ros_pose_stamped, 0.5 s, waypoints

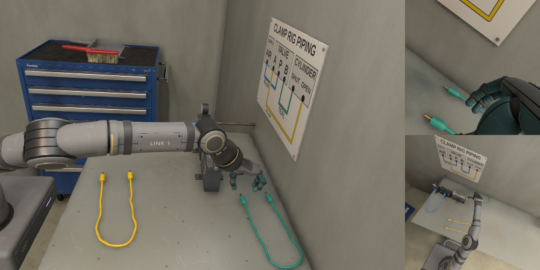R 718 40 80, 6 21 -98, 100 -2 6, 41, tips 13 13 104, 20 66 105, 5 66 106. Base. Camera 515 -572 571, 11 87 -48, 99 -8 9
pose: {position: {x: 0.7179, y: 0.0400, z: 0.0804}, orientation: {x: -0.709, y: -0.697, z: -0.094, w: 0.053}}
gripper: {position: 0.0408}
thumb: {thumb_x: 0.0127, thumb_y: 0.0125, thumb_z: 0.1044}
index: {index_x: 0.0204, index_y: 0.0661, index_z: 0.1054}
middle: {middle_x: 0.0052, middle_y: 0.0658, middle_z: 0.1055}
base: {forward: 0.0000, left: 0.0000, turn_left: 0.000}

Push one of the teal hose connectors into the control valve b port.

pose: {position: {x: 0.7295, y: 0.0492, z: 0.0525}, orientation: {x: -0.664, y: -0.739, z: -0.093, w: 0.057}}
thumb: {thumb_x: 0.0130, thumb_y: 0.0123, thumb_z: 0.1042}
index: {index_x: 0.0205, index_y: 0.0654, index_z: 0.1056}
middle: {middle_x: 0.0052, middle_y: 0.0659, middle_z: 0.1055}
base: {forward: 0.0000, left: -0.0001, turn_left: 0.000}
